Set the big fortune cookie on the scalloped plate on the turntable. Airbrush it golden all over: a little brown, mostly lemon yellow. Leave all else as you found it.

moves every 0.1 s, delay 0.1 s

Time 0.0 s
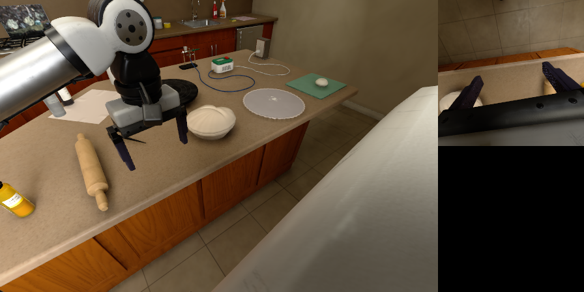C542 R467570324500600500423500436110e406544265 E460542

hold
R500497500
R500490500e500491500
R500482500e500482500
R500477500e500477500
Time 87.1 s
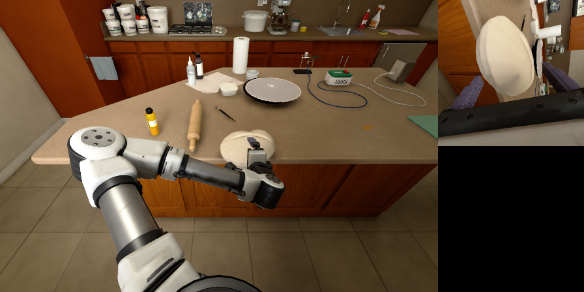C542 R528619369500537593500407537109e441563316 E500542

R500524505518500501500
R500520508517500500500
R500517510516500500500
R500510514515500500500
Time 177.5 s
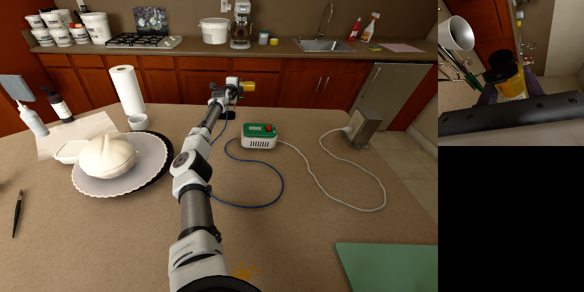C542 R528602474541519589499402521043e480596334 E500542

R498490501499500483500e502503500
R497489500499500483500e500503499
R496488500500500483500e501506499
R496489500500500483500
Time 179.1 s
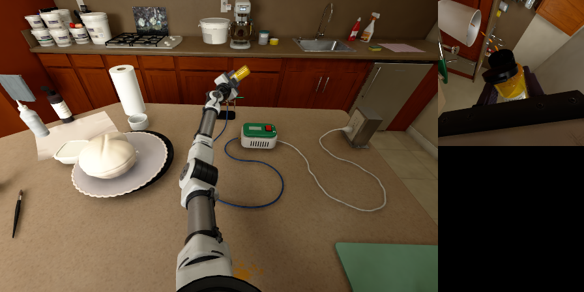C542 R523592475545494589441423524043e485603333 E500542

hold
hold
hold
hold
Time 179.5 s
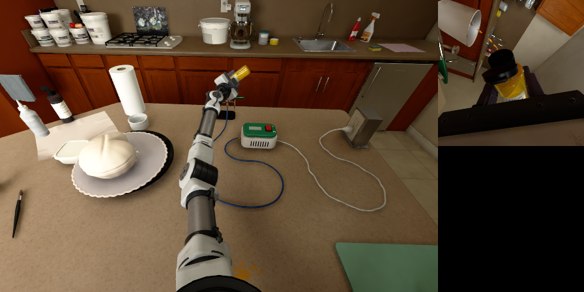C542 R523592475545494589441423524043e485603333 E500542

hold
hold
hold
hold
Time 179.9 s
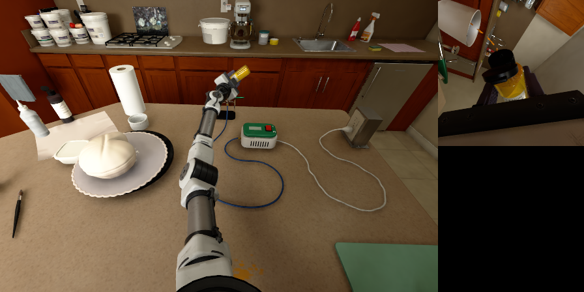C542 R523592475545494589441423524043e485603333 E500542

hold
hold
hold
hold
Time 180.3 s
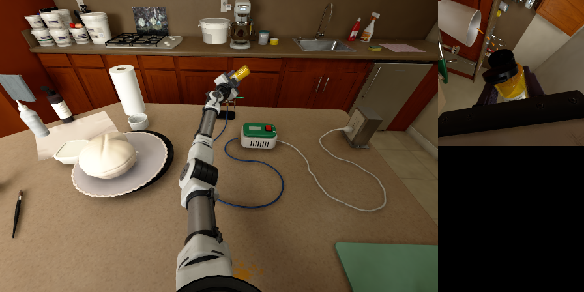C542 R523592475545494589441423524043e485603333 E500542

hold
hold
hold
hold
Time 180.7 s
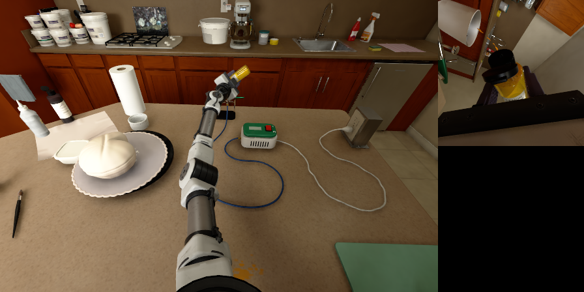C542 R523592475545494589441423524043e485603333 E500542

hold
hold
hold
R501499500499501500500
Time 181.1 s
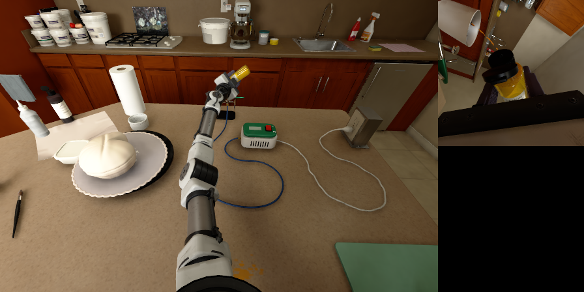C542 R523592475545494589441423524043e485603333 E500542

hold
hold
hold
R500499500
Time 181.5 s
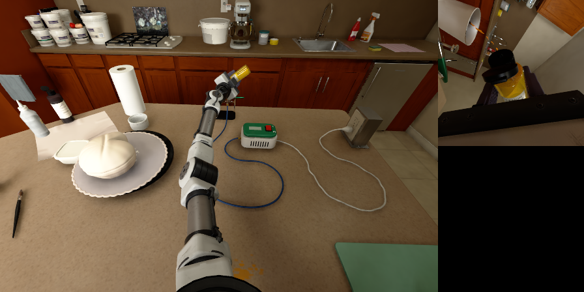C542 R524592475546495589442423526043e485602334 E500542

hold
hold
hold
hold
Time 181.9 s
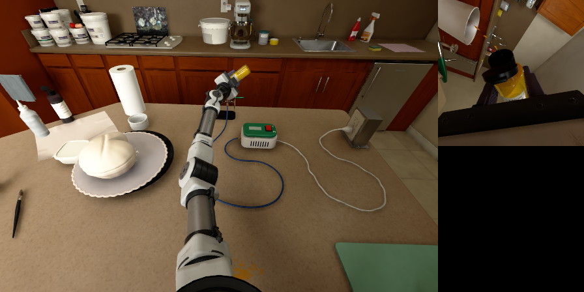C542 R524591475545495589442423526043e485602334 E500542

hold
hold
hold
hold
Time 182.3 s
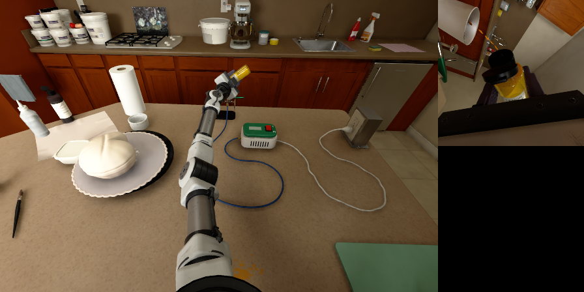C542 R524591475545495589442423526043e485602334 E500542

hold
hold
hold
hold
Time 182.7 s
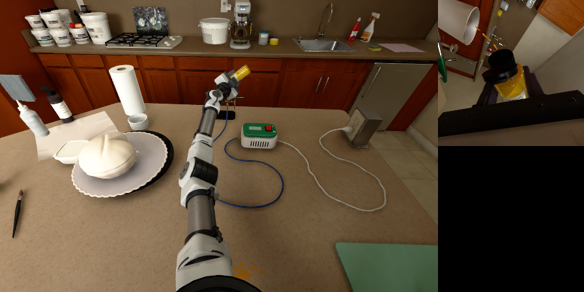C542 R524591475545495589442423526043e485602334 E500542

hold
hold
hold
hold
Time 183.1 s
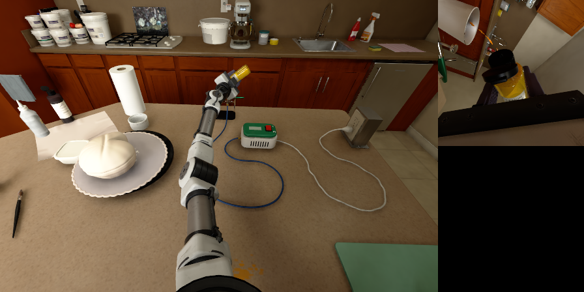C542 R524591475545495589442423526043e485602334 E500542

hold
hold
hold
hold
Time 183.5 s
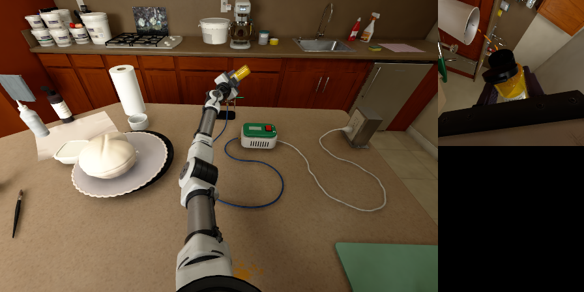C542 R524591475545495589442423526043e485602334 E500542

R501501500500500501500
R503504500501500507500
R506507500501500513500
R507509500501500516500
